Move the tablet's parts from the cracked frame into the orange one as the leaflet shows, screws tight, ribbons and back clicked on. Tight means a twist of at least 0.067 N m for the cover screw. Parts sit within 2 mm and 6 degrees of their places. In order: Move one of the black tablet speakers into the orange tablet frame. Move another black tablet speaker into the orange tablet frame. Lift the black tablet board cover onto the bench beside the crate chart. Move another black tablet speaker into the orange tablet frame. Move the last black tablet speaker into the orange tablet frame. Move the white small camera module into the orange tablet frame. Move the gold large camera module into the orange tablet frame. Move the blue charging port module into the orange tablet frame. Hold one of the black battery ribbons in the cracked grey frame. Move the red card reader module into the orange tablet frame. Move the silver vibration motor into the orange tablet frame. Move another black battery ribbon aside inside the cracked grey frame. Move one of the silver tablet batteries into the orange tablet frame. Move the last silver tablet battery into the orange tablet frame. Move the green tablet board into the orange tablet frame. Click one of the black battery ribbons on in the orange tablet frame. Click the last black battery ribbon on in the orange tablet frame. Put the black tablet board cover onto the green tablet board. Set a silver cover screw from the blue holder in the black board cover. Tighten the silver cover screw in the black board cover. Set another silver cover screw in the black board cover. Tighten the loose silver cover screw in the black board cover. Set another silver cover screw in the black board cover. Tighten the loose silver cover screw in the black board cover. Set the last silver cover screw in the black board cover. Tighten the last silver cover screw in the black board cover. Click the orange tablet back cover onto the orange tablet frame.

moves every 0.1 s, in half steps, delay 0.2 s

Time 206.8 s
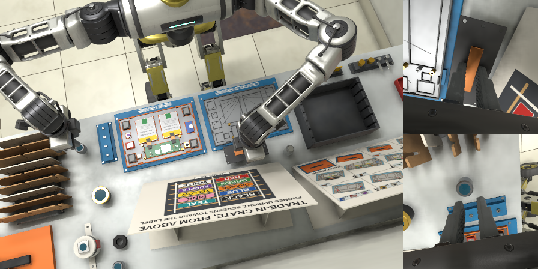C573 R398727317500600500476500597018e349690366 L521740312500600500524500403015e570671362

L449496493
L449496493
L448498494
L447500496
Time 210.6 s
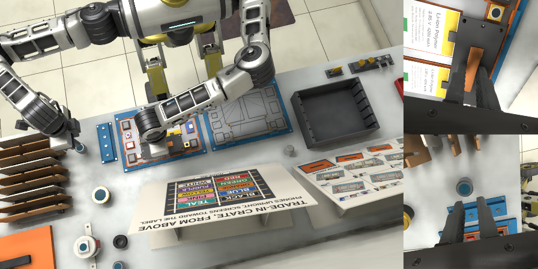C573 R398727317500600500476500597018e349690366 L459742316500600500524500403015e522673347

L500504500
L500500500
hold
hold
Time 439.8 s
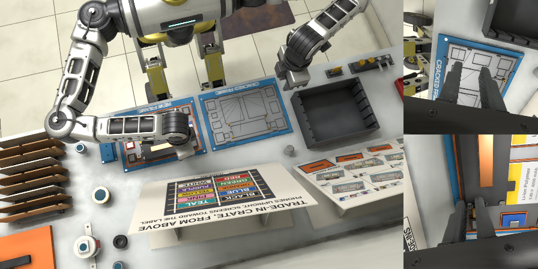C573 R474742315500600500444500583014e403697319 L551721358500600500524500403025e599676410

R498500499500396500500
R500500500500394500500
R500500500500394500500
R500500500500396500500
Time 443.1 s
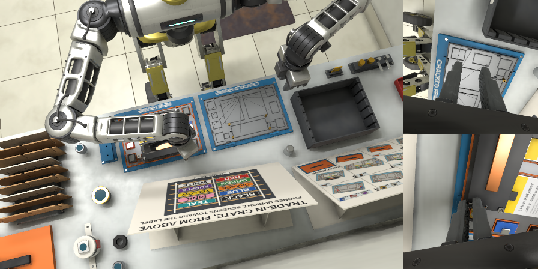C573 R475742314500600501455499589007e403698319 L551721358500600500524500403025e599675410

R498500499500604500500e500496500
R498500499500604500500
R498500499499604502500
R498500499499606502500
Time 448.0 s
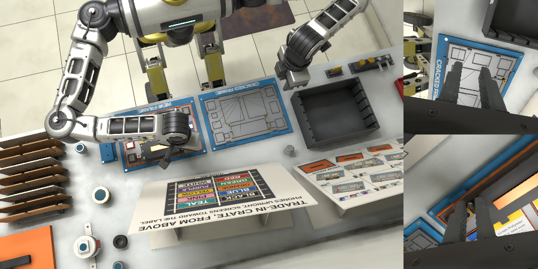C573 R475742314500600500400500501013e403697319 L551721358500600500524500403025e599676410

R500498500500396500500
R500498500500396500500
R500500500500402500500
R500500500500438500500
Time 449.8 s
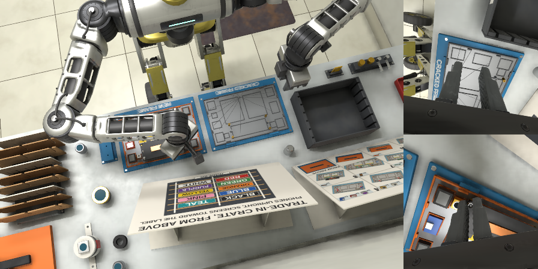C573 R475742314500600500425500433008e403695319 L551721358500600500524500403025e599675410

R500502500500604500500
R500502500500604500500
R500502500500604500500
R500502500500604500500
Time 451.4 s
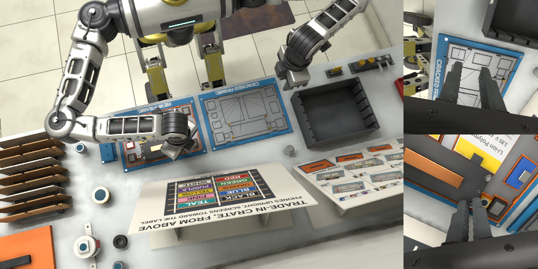C573 R474742314501600500571500570008e403698319 L551721358500600500524500403025e599676410

R500500500500606500500
R500500500500606500500
R500500500500604500500
R500500500502604501500
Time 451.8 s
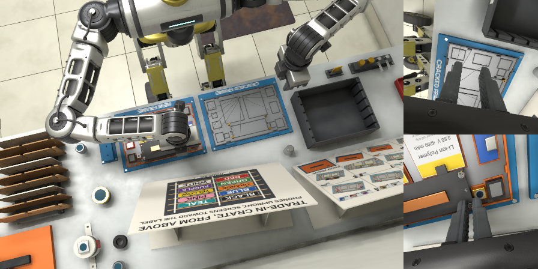C573 R474742314501600500600499500008e403699319 L551721358500600500524500403025e599676410

R500500500502604501500
R500500500500590500500
R500500500500562500500
R500500500500542500500
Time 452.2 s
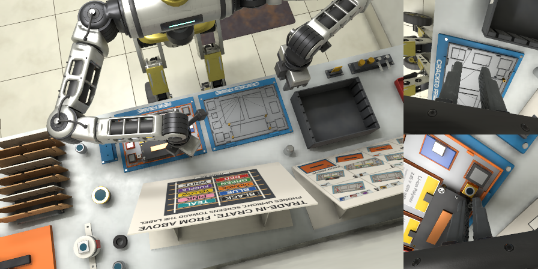C573 R475742315500600500575500434008e404700319 L551721358500600500524500403025e599676410

R500500500500488500500
hold
hold
hold
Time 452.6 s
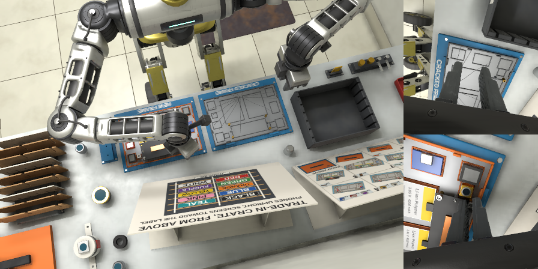C573 R475742315500600500572500431008e404700319 L551721358500600500524500403025e599676410

hold
R500500500500512500500
R500500500500526500500
R500500500500534500500
R500500500500494500500
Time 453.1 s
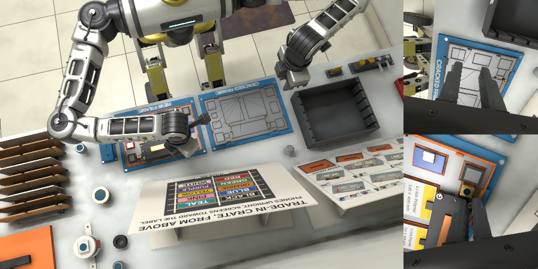C573 R475742315500600500568500427008e404700319 L551721358500600500524500403025e599676410

hold
hold
hold
hold
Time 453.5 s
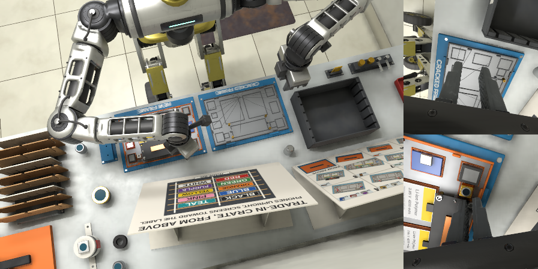C573 R475742315500600500568500427008e404700319 L551721358500600500524500403025e599676410

R500500500500500500515
R500500500500500500510
hold
hold
hold
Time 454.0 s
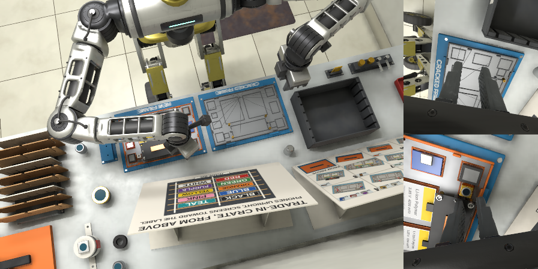C573 R475742315500600500568500427018e404700319 L551721358500600500524500403025e599676410

hold
R500496500
R500490500
R500484500
R497482501500496500500e496476498
R485482504500478500500e484466502
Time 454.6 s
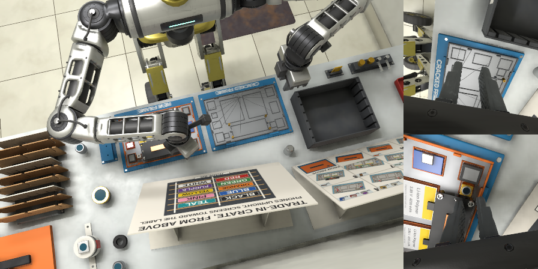C573 R474740315500600500568500427018e404699319 L551721358500600500524500403025e599676410

R472482509500454500500
R465488511500428500500
R460496511500410500500
R456498511500402500500
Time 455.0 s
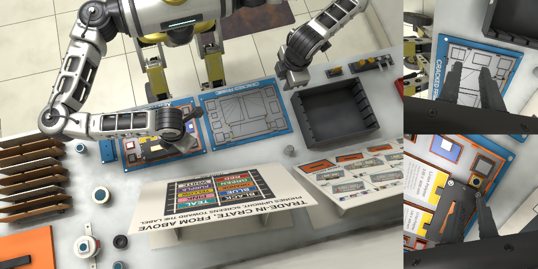C573 R469737316500600500588500452018e398694320 L551721358500600500524500403025e599676410

R453500512500400500500
R450502515500400500500
R447502516502400501500
R444502517502400501500
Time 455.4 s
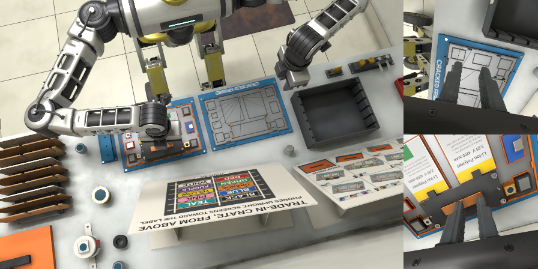C573 R459737319501600500597499523018e388695324 L551721358500600500524500403025e599676410

R442502518500400500500
R442500518500398500500
R441500515499398502500
R442500514499400502500
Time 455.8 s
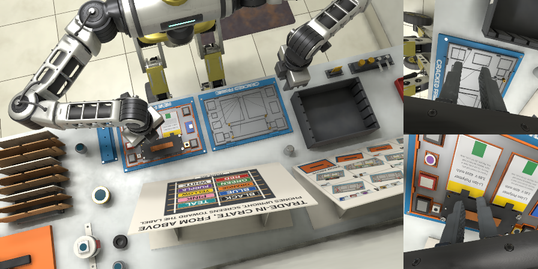C573 R447737322501600500556499583018e376696331 L551721358500600500524500403025e599676410

R443500514500400500500
R443502514500400500500
R443504514500400500500
R446502513500400500500
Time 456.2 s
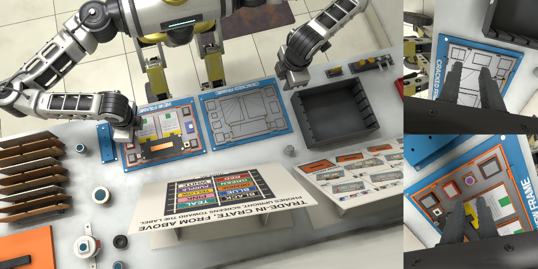C573 R435737325500600500485500599018e365696340 L551721358500600500524500403025e599676410

R450502515502398501500
R452502514499398502500
R455504513499400502500
R460504511500400500500
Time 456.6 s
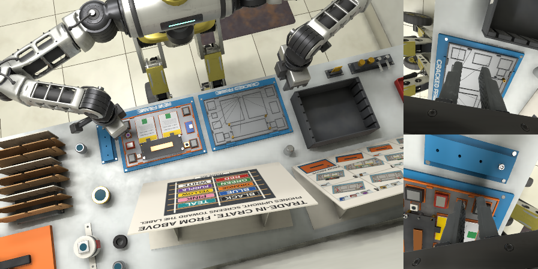C573 R424738329500600500422500563018e356694352 L551721358500600500524500403025e599676410

R465502509500398500500
R472502509500398500500
R477504507499402502500
R480508506499418502500
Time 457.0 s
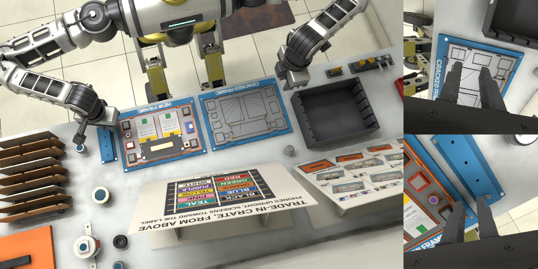C573 R416738331501600500400501493018e351692361 L551721358500600500524500403025e599676410

R482510505500440500500
R487512505502466501500
R490514502
R495512502
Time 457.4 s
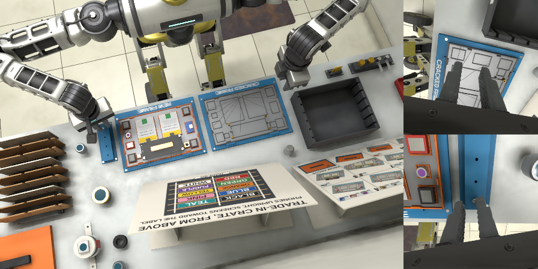C573 R412740332500600500414500449018e349691366 L551721358500600500524500403025e599676410

R496508500
hold
R500502500
hold
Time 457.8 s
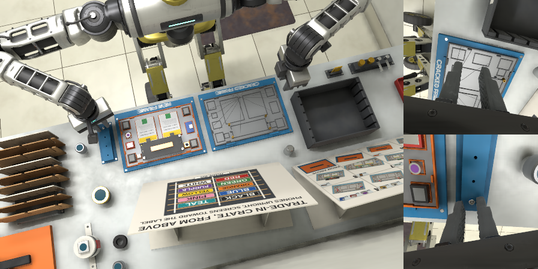C573 R411742332500600500414500449018e348691367 L551721358500600500524500403025e599676410

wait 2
R500502500
R500504500
R498506499
R498506499
R500506500
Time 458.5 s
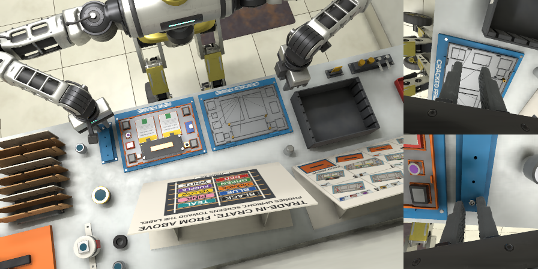C573 R411743332500600500414500449018e348691367 L551721358500600500524500403025e599676410

R500506500
R499506502
R499504502
R500502500
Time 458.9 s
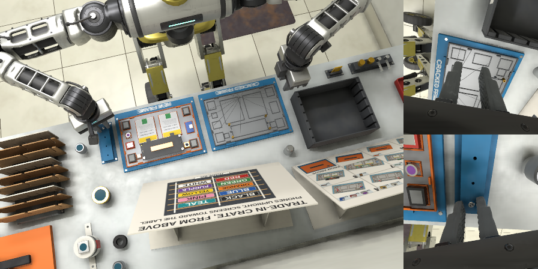C573 R411744332500600500414500449018e348691368 L551721358500600500524500403025e599676410

R501502498
hold
R500502500
hold
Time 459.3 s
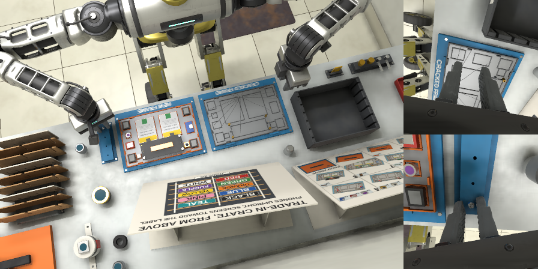C573 R411745332500600500414500449018e348691368 L551721358500600500524500403025e599676410

hold
hold
hold
R498500499500500500489
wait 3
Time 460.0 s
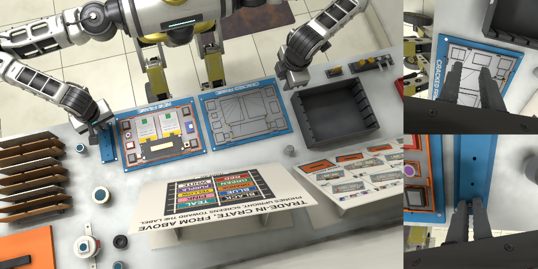C573 R411745332500600500414500449008e348691368 L551721358500600500524500403025e599676410

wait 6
R500498500
R500496500
R500490500
R500486500
R504480500
R511474496
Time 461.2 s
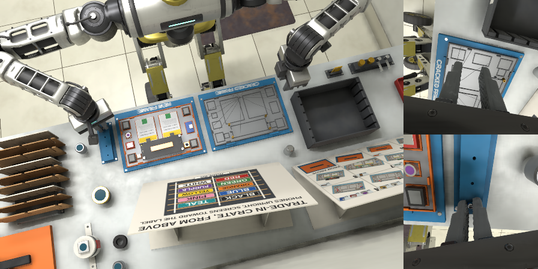C573 R411743332500600500414500449008e348691368 L551721358500600500524500403025e599676410

R519474491
R532480486
R546490481
R557498475e537514427
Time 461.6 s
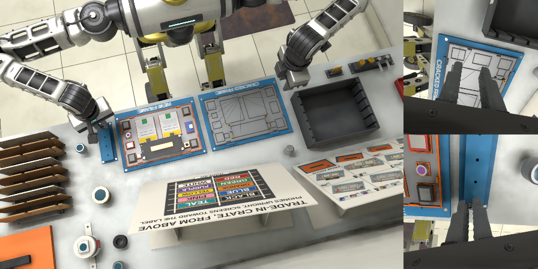C573 R414738331500600500414500449008e351692361 L551721358500600500524500403025e599676410

R570502470
R578502467
R577502470
R567500473
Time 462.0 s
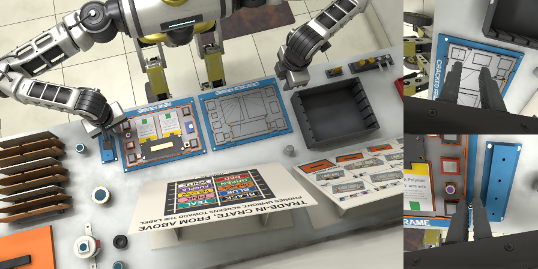C573 R428738325500600500414500449008e362696344 L551721358500600500524500403025e599676410

R549500478
R533502484
R522506490
R517510492
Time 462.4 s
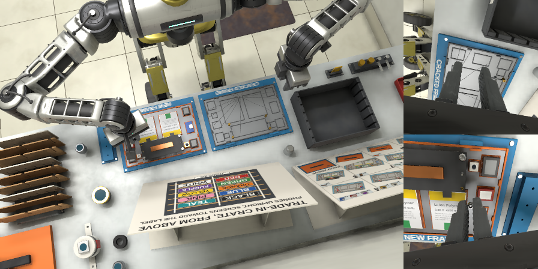C573 R441738319500600500414500449008e372698334 L551721358500600500524500403025e599676410

R509510495
R503506497
hold
R500502500
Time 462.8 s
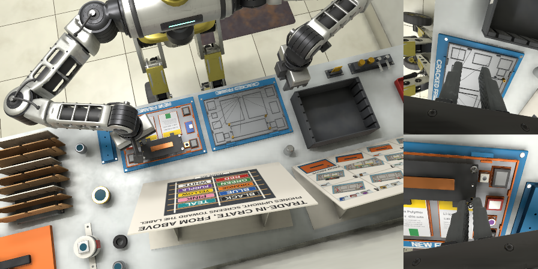C573 R443740318500600500414500449008e374699333 L551721358500600500524500403025e599676410

hold
hold
hold
hold
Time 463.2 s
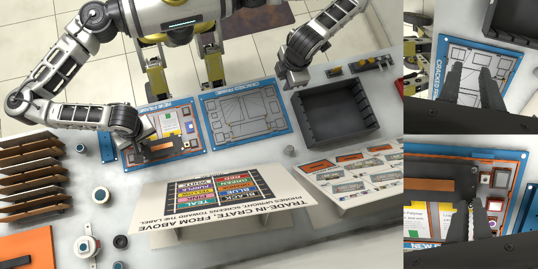C573 R443740318500600500414500449008e374699333 L551721358500600500524500403025e599676410

R499500497
hold
R499502497
hold
R498502499
R498502499
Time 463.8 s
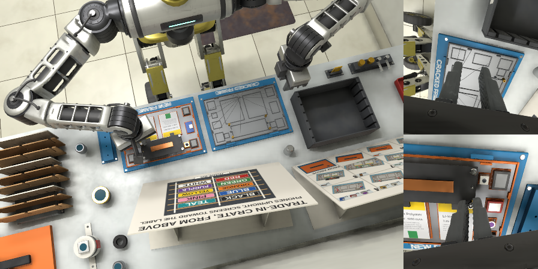C573 R443740318500600500414500449008e374699333 L551721358500600500524500403025e599676410

R501502498
hold
hold
hold
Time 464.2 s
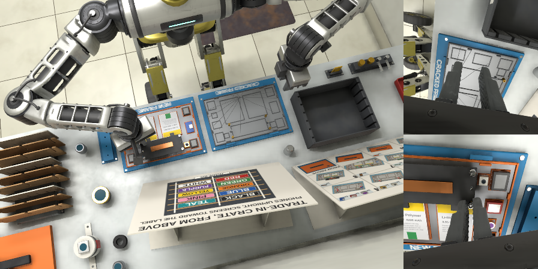C573 R443741318500600500414500449008e374699333 L551721358500600500524500403025e599676410

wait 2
R498502499
hold
R500502500
hold
R500502500
R500502500
R500502500
R500502500
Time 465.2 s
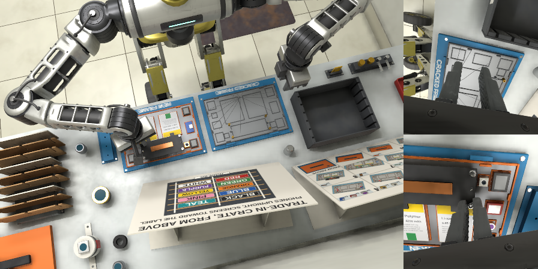C573 R443741318500600500414500449008e374699333 L551721358500600500524500403025e599676410

hold
R500504500
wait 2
R498502499
hold
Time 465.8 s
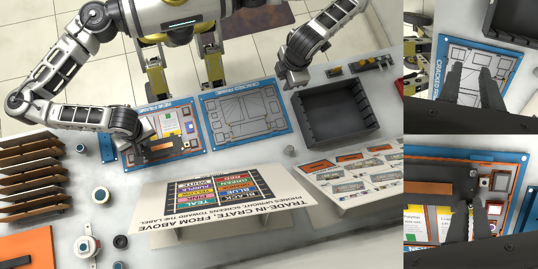C573 R443742318500600500414500449008e374700333 L551721358500600500524500403025e599676410

R498502499
R498500499
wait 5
R498500499500522500500
R498500499500558500500
